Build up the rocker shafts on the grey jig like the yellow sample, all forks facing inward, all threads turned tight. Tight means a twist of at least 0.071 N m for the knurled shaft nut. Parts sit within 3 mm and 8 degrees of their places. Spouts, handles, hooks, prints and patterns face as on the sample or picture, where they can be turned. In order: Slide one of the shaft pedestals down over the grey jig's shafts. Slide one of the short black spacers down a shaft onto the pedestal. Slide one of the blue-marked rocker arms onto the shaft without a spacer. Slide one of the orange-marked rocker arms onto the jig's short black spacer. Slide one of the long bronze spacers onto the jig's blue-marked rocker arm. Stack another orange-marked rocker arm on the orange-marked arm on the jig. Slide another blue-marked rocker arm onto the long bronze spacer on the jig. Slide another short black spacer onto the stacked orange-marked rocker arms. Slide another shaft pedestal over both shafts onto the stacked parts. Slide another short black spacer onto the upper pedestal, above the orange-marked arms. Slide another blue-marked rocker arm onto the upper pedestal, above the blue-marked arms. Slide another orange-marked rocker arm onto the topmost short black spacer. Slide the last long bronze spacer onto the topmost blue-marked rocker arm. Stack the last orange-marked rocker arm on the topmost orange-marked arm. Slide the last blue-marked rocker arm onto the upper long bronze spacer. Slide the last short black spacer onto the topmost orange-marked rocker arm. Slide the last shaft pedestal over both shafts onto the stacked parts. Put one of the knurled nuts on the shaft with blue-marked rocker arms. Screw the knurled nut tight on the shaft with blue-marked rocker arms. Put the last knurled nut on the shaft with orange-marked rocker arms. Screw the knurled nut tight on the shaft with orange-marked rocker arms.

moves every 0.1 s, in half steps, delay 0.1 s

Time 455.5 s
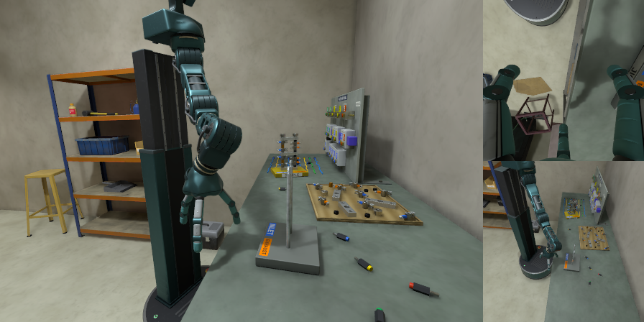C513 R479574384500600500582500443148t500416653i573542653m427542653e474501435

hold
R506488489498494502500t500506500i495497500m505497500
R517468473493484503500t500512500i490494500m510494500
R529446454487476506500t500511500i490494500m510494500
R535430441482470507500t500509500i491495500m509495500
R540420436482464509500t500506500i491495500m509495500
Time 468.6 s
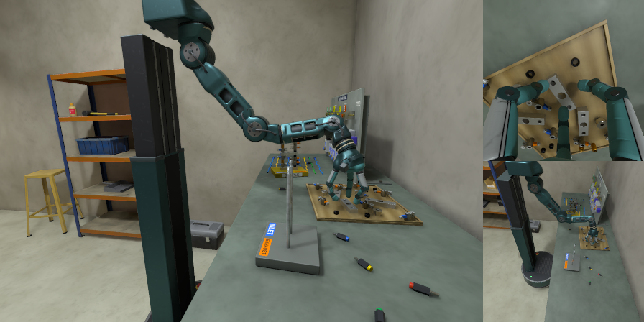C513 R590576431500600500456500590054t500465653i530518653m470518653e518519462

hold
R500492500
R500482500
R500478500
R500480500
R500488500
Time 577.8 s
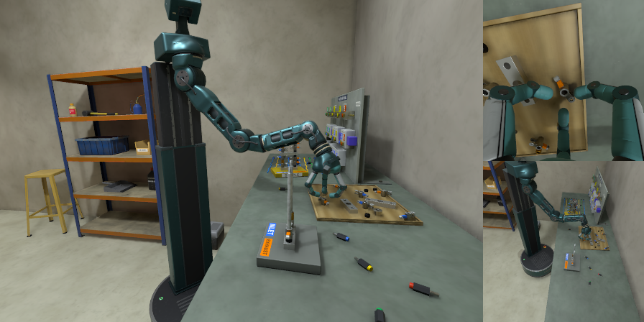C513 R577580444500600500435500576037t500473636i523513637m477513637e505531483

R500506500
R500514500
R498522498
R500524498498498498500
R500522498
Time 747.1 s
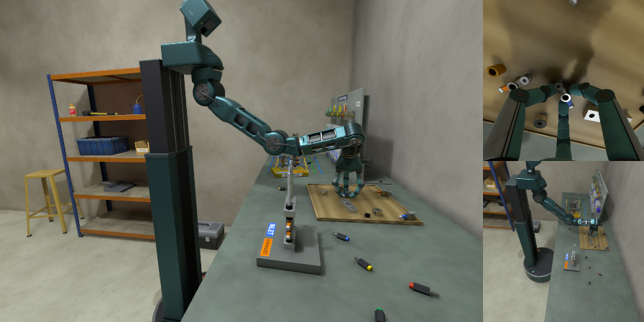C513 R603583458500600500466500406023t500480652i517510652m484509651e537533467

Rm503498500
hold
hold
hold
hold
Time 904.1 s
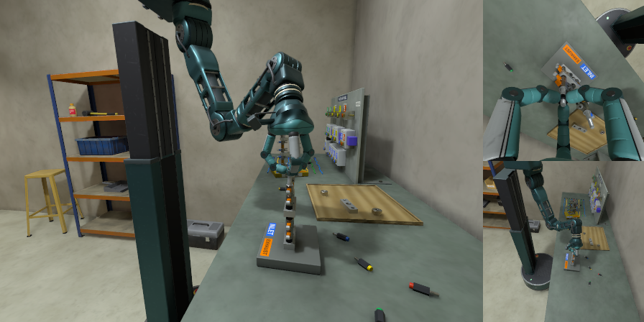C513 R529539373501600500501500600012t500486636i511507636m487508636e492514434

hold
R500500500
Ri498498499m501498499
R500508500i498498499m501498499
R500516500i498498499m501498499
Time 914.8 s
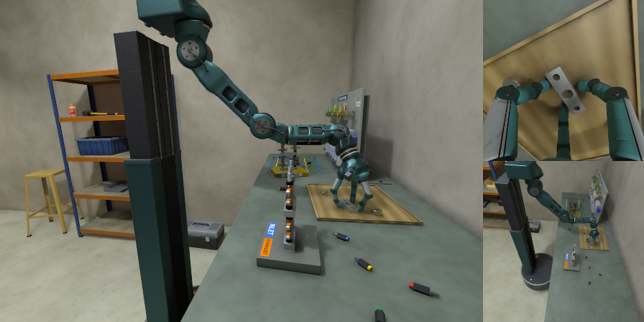C513 R596584434500600500457500590052t500466652i530517653m471517653e523516458

Rt500503499i495497498m505497498
Rt500502498i494497497m505497497
Rt500505498i492495497m507496497
hold
hold
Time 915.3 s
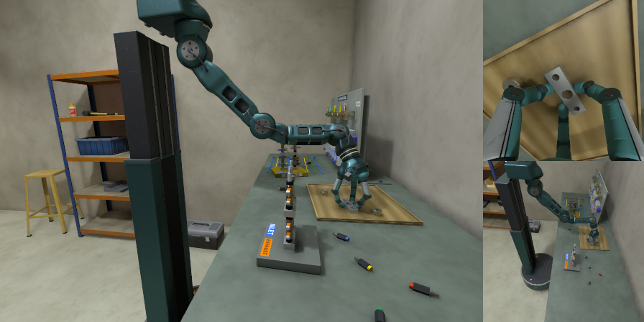C513 R596584434500600500457500590035t500475651i523513652m479512652e523516458

hold
hold
hold
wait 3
R500492500
R500480500
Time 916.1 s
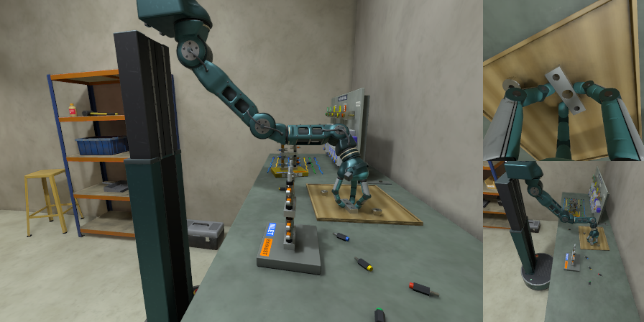C513 R596583434500600500457500590033t500476652i523513653m479512652e523516458

R497452495
R486416485500502500500
R471398468500502498500
R451406448501504496500
R435422433501506494500
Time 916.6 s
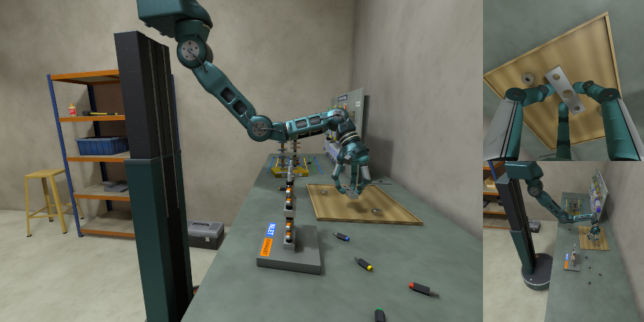C513 R593567431502600500457501590033t500476652i523513653m480512652e520518457

R427436423501506494500
R423442421501508496500
R421446422500508498500
R425452431500508500500
R437460444500506500500
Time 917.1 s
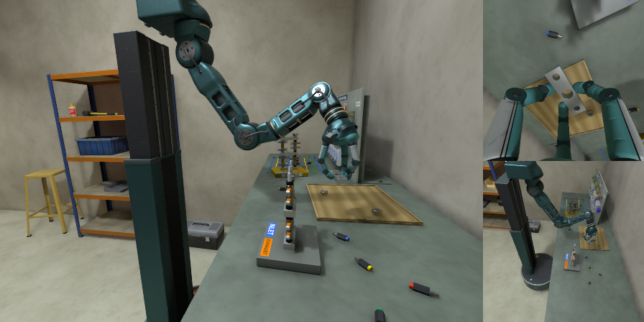C513 R574549411507600500463502593033t500476652i523513653m480512652e510524448

R458474464500504502500
R481490484
hold
hold
hold
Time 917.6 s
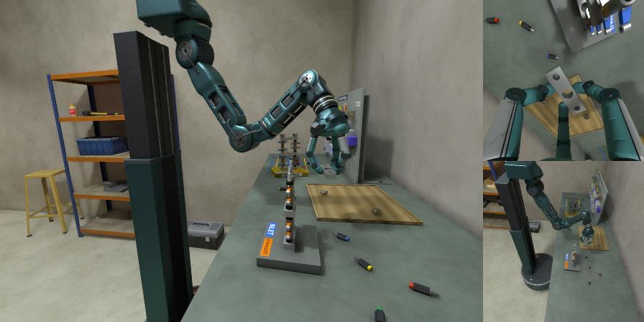C513 R564543403507600500466502594033t500476652i523513653m480512652e507525444

hold
R500494500
R500482500e500482500
R500464500e500464500
R500454500e500456500
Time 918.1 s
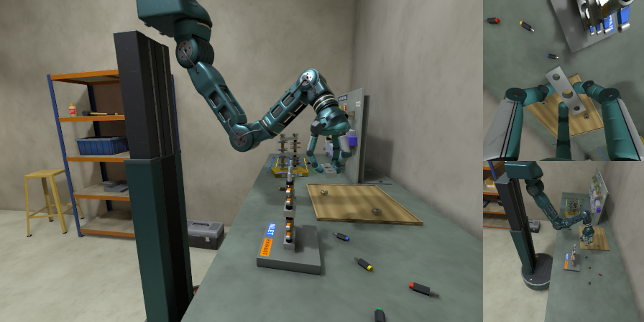C513 R564542403506600500466502594033t500476652i523513653m480512652e507523444

R500452500e502456498
R500454500e502458498
R500466500e498462502
R500482500e495476503
hold
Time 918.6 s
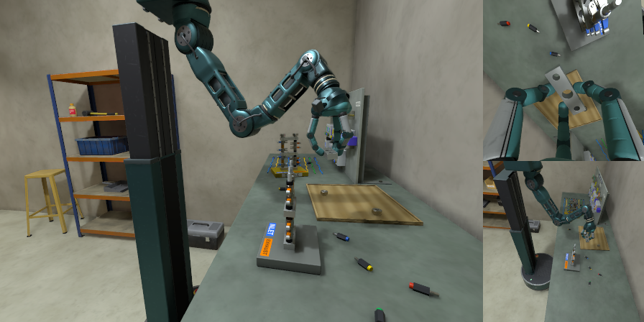C513 R564530403506600500466502594033t500476652i523513653m480512652e507512444

hold
hold
hold
R482488487500502500500
R460476472500504502500
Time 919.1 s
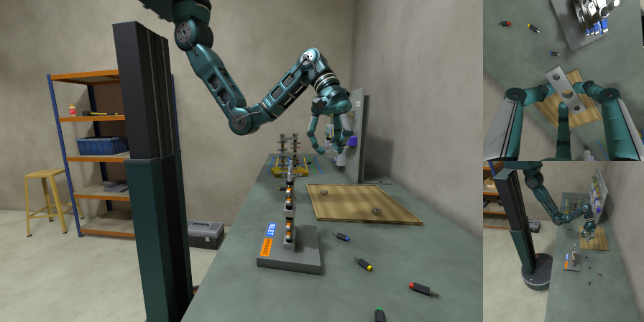C513 R564529403506600500466502594033t500476652i523513653m480512652e507511444

R441468459501506504500
R428464448501508506500
R421468443501508506500
R421478445501508506500
R431494455499506506500
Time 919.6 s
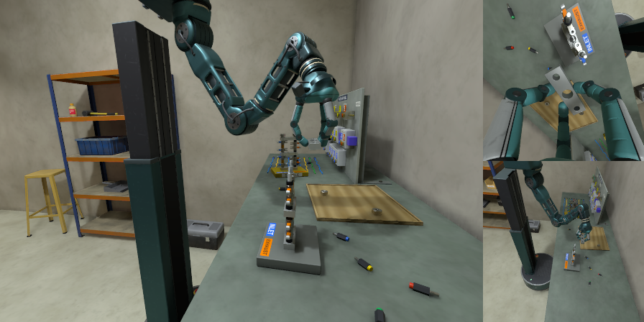C513 R546521390502600500472500596033t500476652i523513653m480512652e502510435

R449504468499504504500
R473506483
R491502494
hold
hold
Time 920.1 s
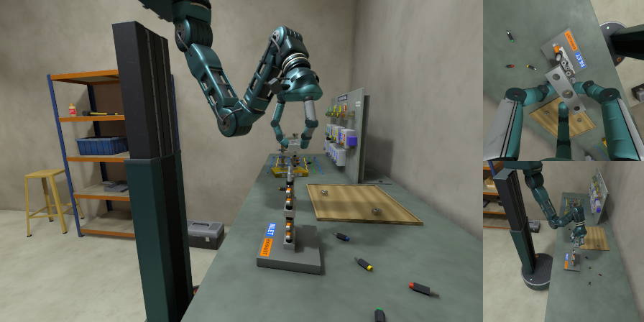C513 R536522383500600500475500597033t500476652i523513653m480512652e499511433

hold
hold
hold
R494506497
R491514492
R488522488
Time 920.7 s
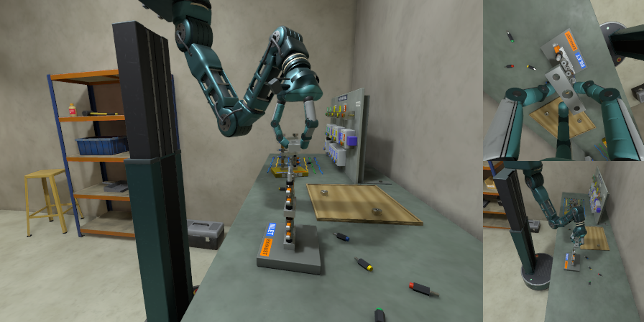C513 R536522383500600500475500597033t500476652i523513653m480512652e498511433

R486526487
R489526492
R494522497
R498512500
R500504500
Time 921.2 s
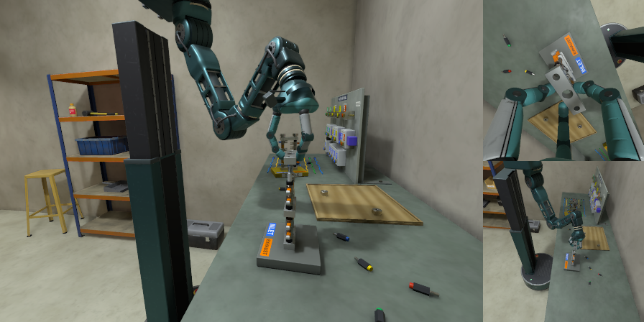C513 R533529381500600500475500597033t500476652i523513653m480512652e495513435

hold
hold
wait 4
R500502500
R500506500
R500510500500498500500
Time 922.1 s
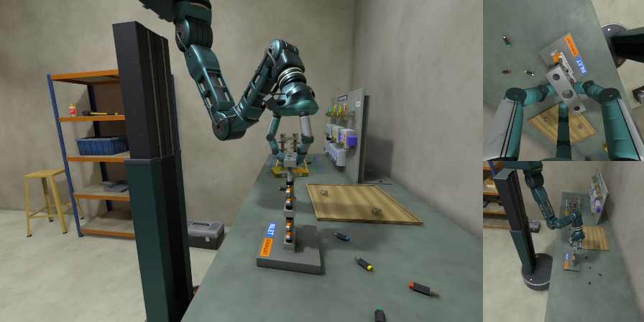C513 R534530381500600500475500597033t500476652i523513653m480512652e494514435

R500514500
R500516500
R500516500
R500514500
R500512500
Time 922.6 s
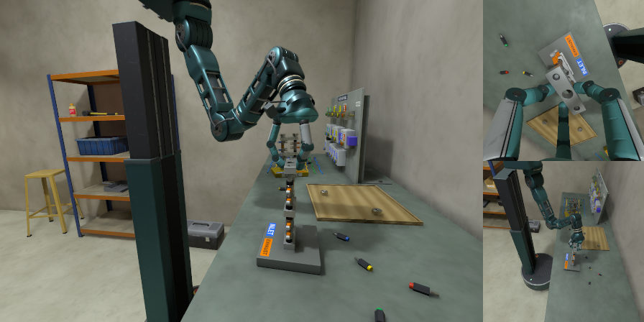C513 R534534381500600500474500597033t500476652i523513653m480512652e493515437

hold
hold
hold
hold
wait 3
R502498500
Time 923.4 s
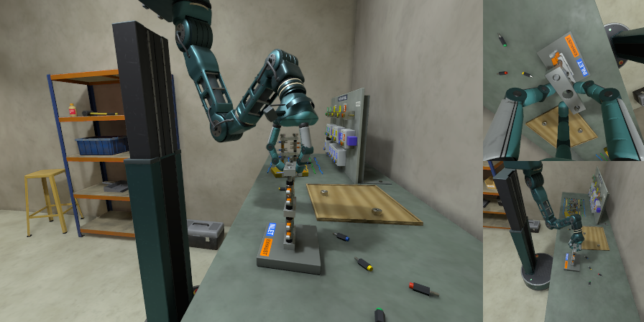C513 R533535381500600500474500597032t500477651i523513653m480511652e492515437

hold
R500498500
hold
hold
R500506500
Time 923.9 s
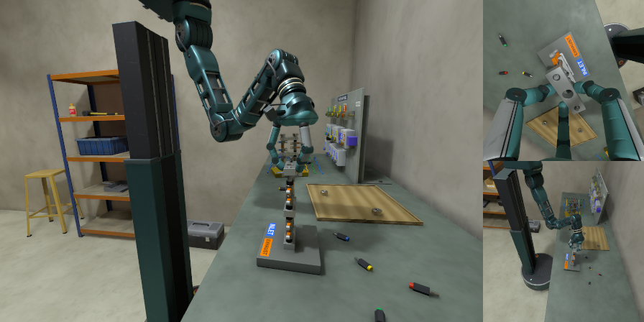C513 R534535381500600500474500597032t500477651i523513653m480511652e492515437

R500512500
R500514500
R502512500
hold
R500502500
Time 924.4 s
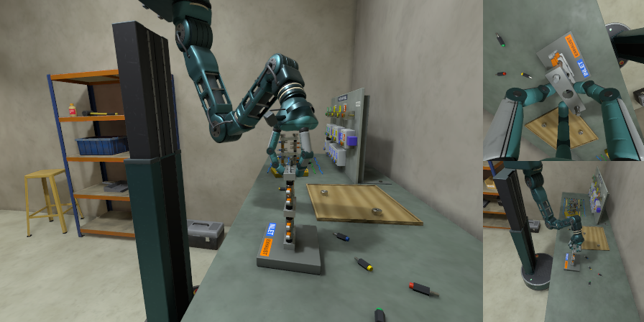C513 R534538381500600500474500597032t500477651i523513653m480511652e491516438

R500500500
hold
Rt500502500i494496498m503498499
Rt500501500i498499500m501499500
Rt500499500i501500500m499500500
Rm499501500
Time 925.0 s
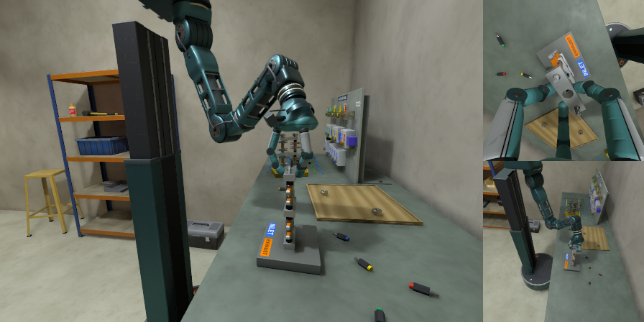C513 R534538381500600500474500597033t500477652i524514654m480511652e491516438

Rt500498500i501501500m498501500
Rt500497500i502501500m497501500
Rt500495500i504502499m495503500
Rt500495500i502501499m495503500
hold
